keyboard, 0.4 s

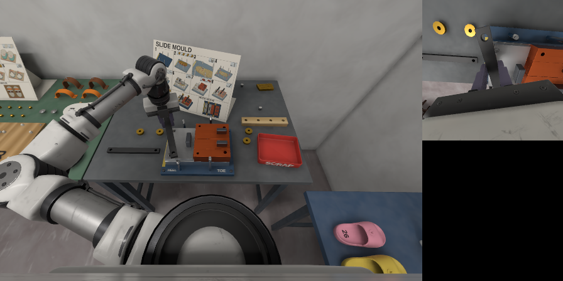R -168 493 435, -1 100 1, 96 0 28, 24. Base. Head 0 54. Camera 611, 0 81 58, 100 0 0

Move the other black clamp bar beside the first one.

> a82 w6 q29 x24
